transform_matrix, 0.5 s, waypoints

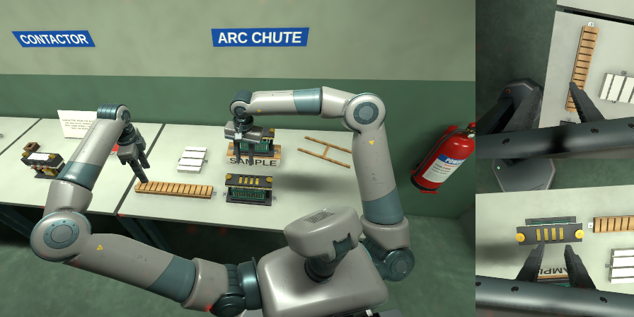R 498 104 254, 1 1 -100, 49 87 1, 40. L 498 482 278, 0 0 -100, 100 0 0, 60. Base. Camera -109 203 923, 68 -8 -73, -18 -98 -6
right matrix: -0.870 0.493 0.005 0.498 0.493 0.870 0.008 0.104 -0.001 0.009 -1.000 0.254; gripper: 0.040
left matrix: 0.003 1.000 -0.001 0.498 1.000 -0.003 0.002 0.482 0.002 -0.001 -1.000 0.278; gripper: 0.060
base: 0.000 0.000 0.000

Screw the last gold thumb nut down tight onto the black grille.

right matrix: -0.870 0.493 0.003 0.490 0.493 0.870 -0.002 0.077 -0.004 0.000 -1.000 0.267
left matrix: 0.003 1.000 0.000 0.498 1.000 -0.003 0.003 0.482 0.003 0.000 -1.000 0.278
base: -0.001 0.000 0.000
